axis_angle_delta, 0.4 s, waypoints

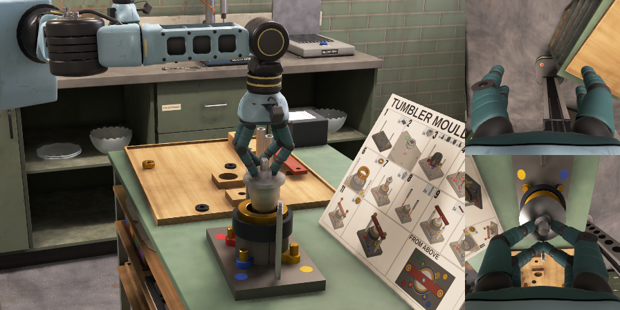R 209 -664 182, 0 0 -100, -88 48 0, 18, tips 19 -16 130, 19 19 131, -19 5 127, -19 -5 127. L 453 113 247, 0 0 -100, 0 -100 0, 112, tips 19 66 131, 19 -66 131, -19 -66 131, -19 66 131. Base. Camera -579 -1435 576, 64 69 -32, 73 -68 1

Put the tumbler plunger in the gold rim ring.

right position: 0.2 0.1 -2.5; rotation: -1.00 0.03 0.02 0.4; gripper: 0.4; thumb: 0.0 2.6 -1.4; index: 0.1 -4.0 -2.6; middle: 0.0 -2.6 -1.8; ring: 0.0 2.4 -1.7
left position: 0.0 0.1 0.0; rotation: -0.47 -0.86 0.18 0.1
base: 0.0 0.0 0.0
